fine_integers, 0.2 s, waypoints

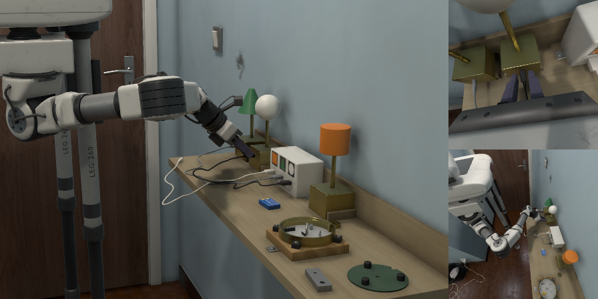R 252 569 53, 7 70 -71, 99 -12 -1, 22. Base. Camera 1738 -286 518, -85 45 -26, 46 89 1
25223,56893,5253,-18761,-16580,-7658,2171,0,0,0

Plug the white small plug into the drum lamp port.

23231,53275,8226,-16761,-18278,-6718,2171,65,-36,1
